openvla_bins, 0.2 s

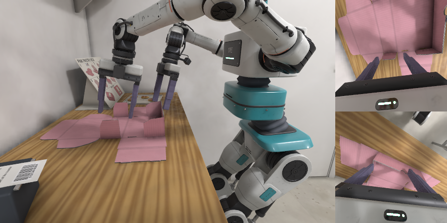R -31 -39 805, -24 95 21, 37 29 -88, 127. L -176 0 642, -21 93 31, 98 18 10, 90. Base. Camera 290, -1 -95 -30

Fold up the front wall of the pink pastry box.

128 128 128 128 128 128 254 125 139 125 126 126 129 180 128 128 128
